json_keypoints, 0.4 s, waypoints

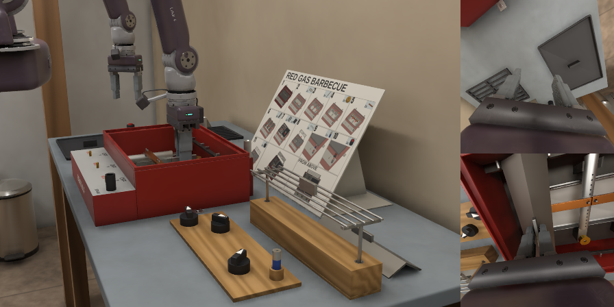R 419 -118 106, 0 0 -100, 0 100 0, 13. L 399 381 178, -1 -1 -100, -77 64 0, 64. Base. Camera 67 -1245 439, 37 89 -27, 92 -39 -2
{"right": {"points": [419.4, -117.9, 225.5, 419.1, -134.5, 105.5, 419.1, -101.3, 105.5]}, "left": {"points": [400.1, 381.6, 298.0, 366.7, 407.6, 178.1, 431.6, 354.2, 177.9]}, "base": [0.0, 0.0, 0.000]}

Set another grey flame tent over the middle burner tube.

{"right": {"points": [418.6, -118.1, 227.0, 418.3, -157.2, 107.0, 418.4, -79.0, 107.0]}, "base": [0.2, -0.1, 0.000]}
